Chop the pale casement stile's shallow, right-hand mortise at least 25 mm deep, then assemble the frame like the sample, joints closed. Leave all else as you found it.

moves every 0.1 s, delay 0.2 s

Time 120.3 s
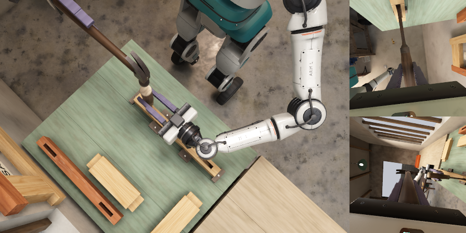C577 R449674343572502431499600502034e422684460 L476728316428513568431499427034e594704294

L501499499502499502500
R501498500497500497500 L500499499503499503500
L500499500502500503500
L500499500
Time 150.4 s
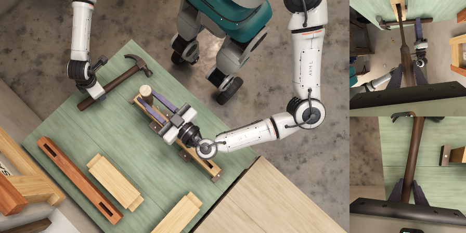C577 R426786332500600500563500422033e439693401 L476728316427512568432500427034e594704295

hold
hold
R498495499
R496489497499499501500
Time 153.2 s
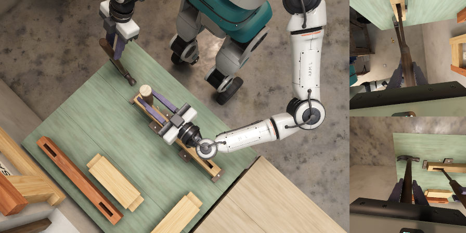C577 R450732352471592475564500423032e422664426 L476728316428512568432500427034e594705294

hold
hold
R500500500500500500500
hold
hold
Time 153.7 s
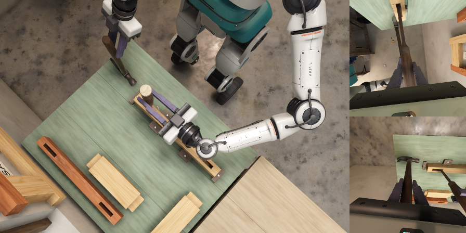C577 R451732353471592475564500423032e422664427 L476728316427512568432499427034e594705295

hold
hold
R499500499500500500534
hold
hold
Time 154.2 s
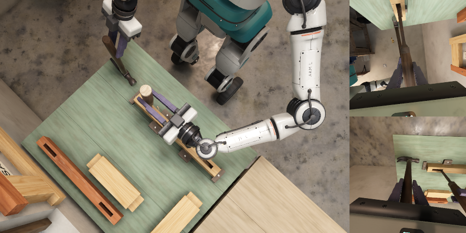C577 R451732353471592475564500423032e422664427 L476728316427511568432500427034e594705295

hold
hold
hold
R500502500501500499500
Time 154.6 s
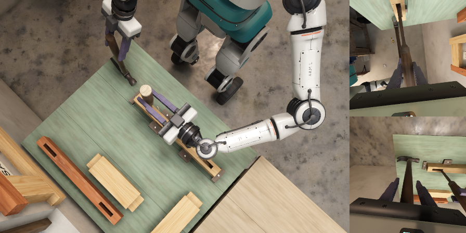C577 R451732353471592475564500423066e422664427 L476728316427511568432500427034e594705295

R501506500505500495500
R501509500507500492500
R500508500509500490500
R500507500510500489500
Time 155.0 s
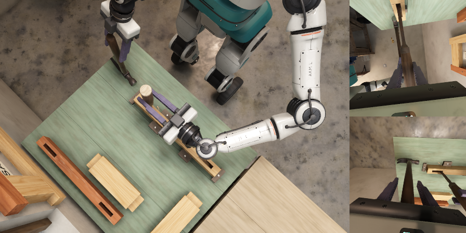C577 R451734353477595481564500423066e422665426 L476728316427511568432500427034e594705295

R501506500510501488500
R501506500509501488500
R500505500508500490500
R500503500506500493500 L500505500
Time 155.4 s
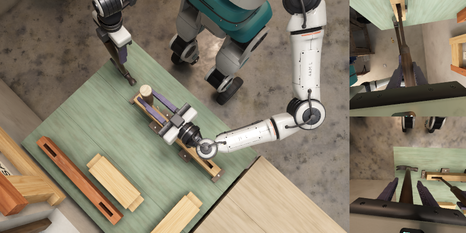C577 R451736353492600494564500423066e422666424 L476728316427511568432500427034e594705295

R500502500
hold
R500500500500500500500
hold
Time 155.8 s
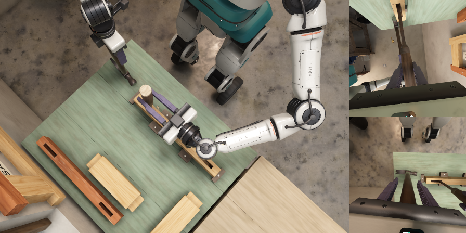C577 R451737353501600501564500423066e423668422 L476728316427512568432500427034e594705294

hold
R500501501499500501500
R502502502498500502460
R501502501498500502460 L500504500
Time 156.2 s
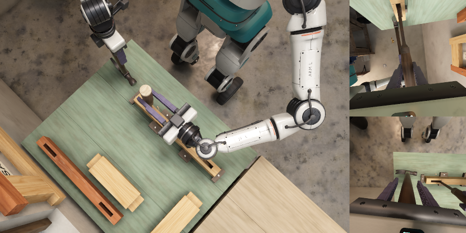C577 R452737354501600501564500423066e423668422 L476728316427512568432500427034e594705294

R500501500499500501460
R500501500500500500460
R500500500500500500463
hold
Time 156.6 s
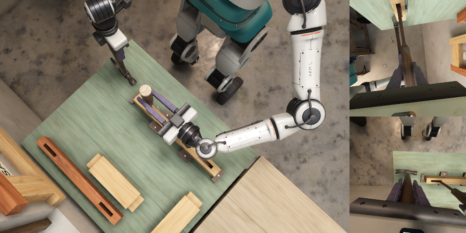C577 R452738354498600499564500423034e422668424 L476728316428512568432500427034e594705294

hold
hold
R497495502
R493488505
R489476509500501500500 L501504500
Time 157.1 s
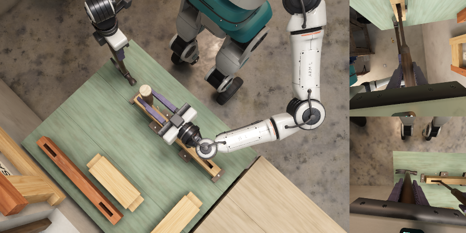C577 R452738355499600499564500423034e422668424 L476728316428512568432500427034e594705294

R487467511500503500500
R486468509500511500500
R487475506500520500500
R489482502500528500500
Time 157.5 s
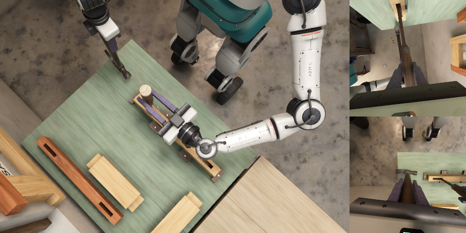C577 R447728359499600499560500420034e421665429 L476728316428512568432500427034e594705294

R490487499499534500500e501491501
R490489497499538500500e501491501
R491489497500539500500e501492500
R491489496500538500500e501493499
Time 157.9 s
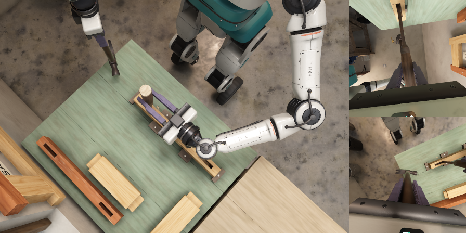C577 R441720359499600500511500401034e421660431 L476728316427512568432500427034e594705294

R491489496499538500500e501494500
R491489497499538500500e501494500
R491489498500539500500e501494500
R493490498500539500500e501494500
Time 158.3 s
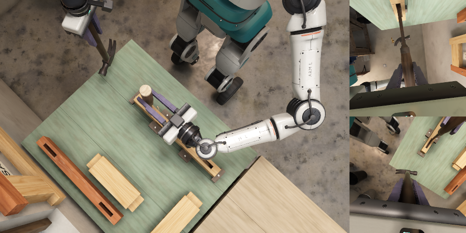C577 R438717358500600500460500408034e422658431 L476728316428512568432500427034e594705294

R494490499499538500500e501493501
R494490500499538500500e501493503
R495491501500539500500e501493502
R496491501500539500500e501493502
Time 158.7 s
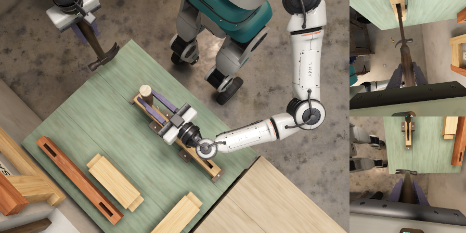C577 R435713357500600500415500447034e422655431 L476728316427512568432500427034e594705294

R496490501500538501500e501493502
R495491502500538500500e501494502
R495491502500539500500e501494503
R495491501500539500500e501494504
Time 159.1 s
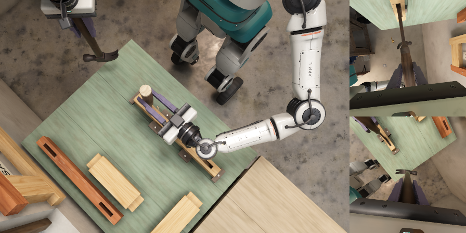C577 R433710358500600500400500503034e422653432 L476728316427512568432500427034e594705294

R496489501499536499500e501493504
R496486502496529495500e499496513
R495483504492522490500e497500523
R494478506488513485500
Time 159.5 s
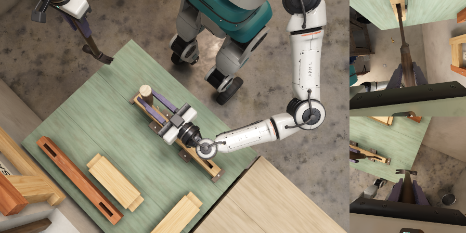C577 R431706359502600498417502556034e423650433 L476728316428512568432500427034e594705294

R494473507484505482500
R495471507481501481500
R495471508481500480500
R495470506481499480500
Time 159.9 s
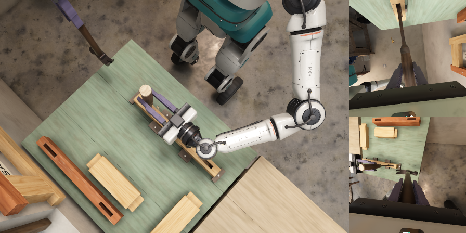C577 R428696362524594476432534565034e421653447 L476728316428512568432500427034e594705294

R497470503481499480500
R502471497480500480500
R507472492480501479500
R511473488480500479500
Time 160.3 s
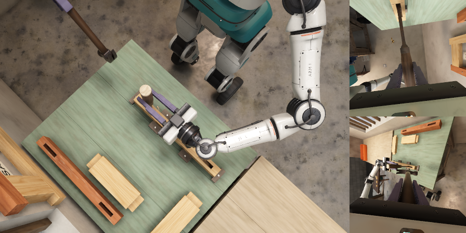C577 R427684364551572452448570549034e421660459 L476728316427512568432500427034e594705294

R514475485480500479500
R519482480481500480500
R524489476483500482500e501517503
R529498473485499484500
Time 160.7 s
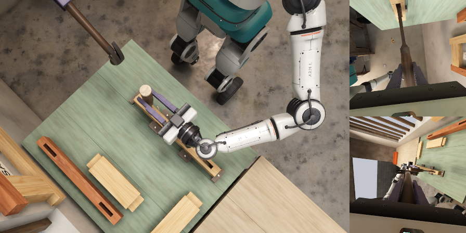C577 R432673358567536435474593525034e421668465 L476728316428512568432500427034e594705294

R531505472487499486500
R526507478490499489500
R518504486493499492500
R510500493
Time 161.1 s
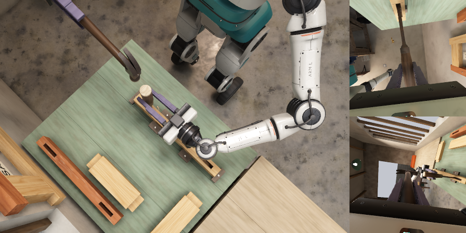C577 R444674346571508430494600505034e421676464 L476728316427512568432500427034e594705294

R504498498497499497500
R501497500
R501497500497500496500
R501497500496500496500
